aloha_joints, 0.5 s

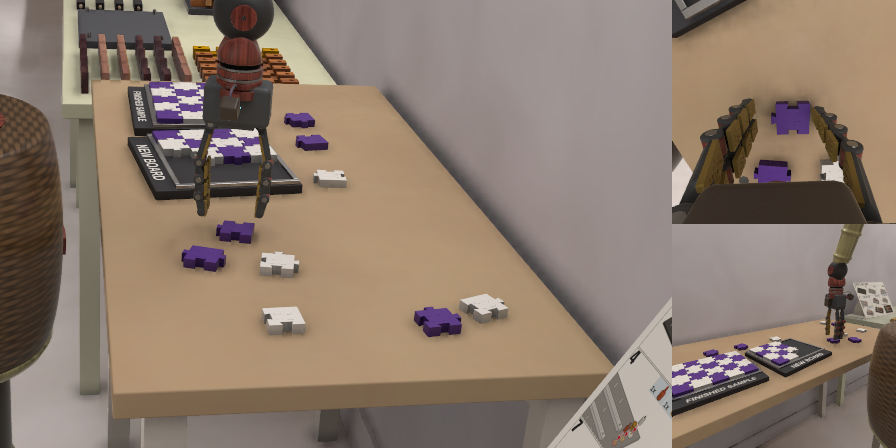R joints 12 4 43 110 2 24 -83, 433 -78 48, 0 1 -100, 94 -34 -1, 68. Torso joints 272. Base. Camera 59 -1533 659, 32 86 -39, 95 -31 9
[0.201, 0.063, 0.750, 1.920, 0.030, 0.411, -1.455, 0.51, 0.272, 0.000, 0.000, 0.000]

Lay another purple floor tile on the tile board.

[0.230, 0.075, 0.759, 1.913, 0.002, 0.392, -1.445, 0.51, 0.273, 0.000, 0.000, 0.000]
